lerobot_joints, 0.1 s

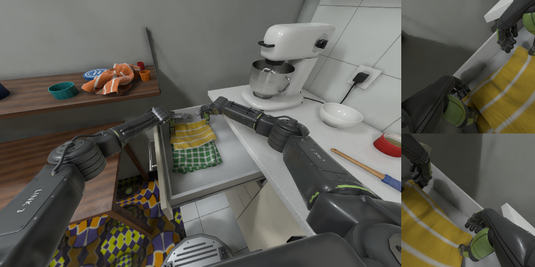R joints 73 25 -80 54 56 -41 28, 717 -173 817, 14 2 -99, 97 19 14, 40, tips 15 19 124, 21 74 126, 4 74 125, -13 75 122, -28 77 109. L joints 77 7 -91 50 47 -45 51, 703 18 815, 15 -3 -99, -98 16 -15, 40, tips 15 -19 124, 21 -74 125, 4 -74 125, -13 -75 122, -28 -77 109. Torso joints 365. Base. Head -12 45. Camera 105 -18 1336, 69 -15 -71, -21 -98 0
{"right_j1.pos": 73.0, "right_j2.pos": 25.0, "right_j3.pos": -80.5, "right_j4.pos": 54.5, "right_j5.pos": 56.0, "right_j6.pos": -40.6, "right_j7.pos": 28.4, "right_grip.pos": 42, "right_thumb_x.pos": 15.1, "right_thumb_y.pos": 19.2, "right_thumb_z.pos": 124.4, "right_index_x.pos": 20.9, "right_index_y.pos": 74.3, "right_index_z.pos": 125.5, "right_middle_x.pos": 4.0, "right_middle_y.pos": 74.1, "right_middle_z.pos": 125.3, "right_ring_x.pos": -12.5, "right_ring_y.pos": 74.8, "right_ring_z.pos": 121.8, "right_little_x.pos": -27.9, "right_little_y.pos": 76.5, "right_little_z.pos": 109.0, "left_j1.pos": 77.0, "left_j2.pos": 7.3, "left_j3.pos": -91.2, "left_j4.pos": 50.0, "left_j5.pos": 47.1, "left_j6.pos": -44.6, "left_j7.pos": 51.5, "left_grip.pos": 42, "left_thumb_x.pos": 15.1, "left_thumb_y.pos": -19.5, "left_thumb_z.pos": 124.0, "left_index_x.pos": 21.0, "left_index_y.pos": -74.4, "left_index_z.pos": 125.1, "left_middle_x.pos": 4.2, "left_middle_y.pos": -74.5, "left_middle_z.pos": 125.0, "left_ring_x.pos": -12.7, "left_ring_y.pos": -74.7, "left_ring_z.pos": 121.7, "left_little_x.pos": -27.8, "left_little_y.pos": -76.8, "left_little_z.pos": 109.1, "t1.pos": 364.6, "forward.pos": 0.0, "left.pos": 0.0, "turn_left.pos": 0.0, "pan.pos": -12.0, "tilt.pos": 45.0}

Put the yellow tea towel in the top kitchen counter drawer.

{"right_j1.pos": 73.5, "right_j2.pos": 27.8, "right_j3.pos": -80.1, "right_j4.pos": 60.4, "right_j5.pos": 51.5, "right_j6.pos": -41.4, "right_j7.pos": 33.7, "right_grip.pos": 42, "right_thumb_x.pos": 15.0, "right_thumb_y.pos": 19.3, "right_thumb_z.pos": 124.4, "right_index_x.pos": 20.9, "right_index_y.pos": 74.5, "right_index_z.pos": 125.4, "right_middle_x.pos": 4.1, "right_middle_y.pos": 74.2, "right_middle_z.pos": 125.7, "right_ring_x.pos": -12.9, "right_ring_y.pos": 74.6, "right_ring_z.pos": 122.0, "right_little_x.pos": -27.8, "right_little_y.pos": 76.6, "right_little_z.pos": 108.9, "left_j1.pos": 78.6, "left_j2.pos": 10.5, "left_j3.pos": -93.0, "left_j4.pos": 57.2, "left_j5.pos": 42.3, "left_j6.pos": -44.8, "left_j7.pos": 58.4, "left_grip.pos": 42, "left_thumb_x.pos": 15.0, "left_thumb_y.pos": -19.6, "left_thumb_z.pos": 124.0, "left_index_x.pos": 21.4, "left_index_y.pos": -74.8, "left_index_z.pos": 125.1, "left_middle_x.pos": 4.0, "left_middle_y.pos": -74.2, "left_middle_z.pos": 125.2, "left_ring_x.pos": -13.0, "left_ring_y.pos": -75.1, "left_ring_z.pos": 121.2, "left_little_x.pos": -27.7, "left_little_y.pos": -76.9, "left_little_z.pos": 109.0, "t1.pos": 364.5, "forward.pos": -0.1, "left.pos": -0.1, "turn_left.pos": 0.0, "pan.pos": -12.0, "tilt.pos": 45.0}
